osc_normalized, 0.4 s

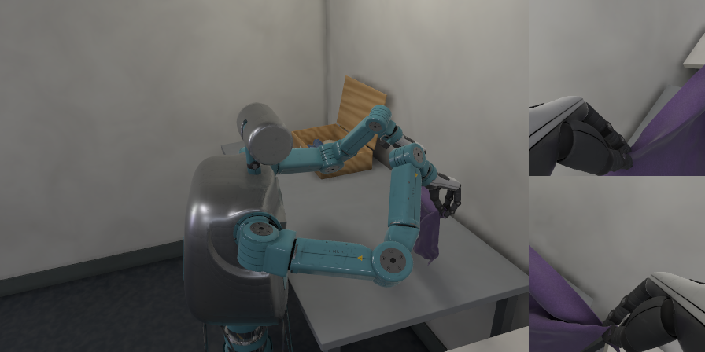R 599 -87 304, 11 0 -99, 99 6 11, 0, tips 14 42 124, 22 51 125, 2 46 125. L 599 151 304, 4 0 -100, -100 7 -4, 0, tips 15 -40 126, 21 -51 126, 2 -49 125. Base. Camera 89 -1090 963, 2 90 -44, 99 -6 -8

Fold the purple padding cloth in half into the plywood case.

[-0.015, -0.019, 0.019, 0.011, -0.265, -0.014, 1.00, 0.000, 0.000, 0.000, 0.000, 0.000, 0.000, 0.000, 0.000, 0.000, -0.015, 0.017, 0.016, 0.001, -0.049, 0.015, 1.00, 0.000, 0.000, 0.000, 0.000, 0.000, 0.000, 0.000, 0.000, 0.000, 0.000, 0.000, 0.000]
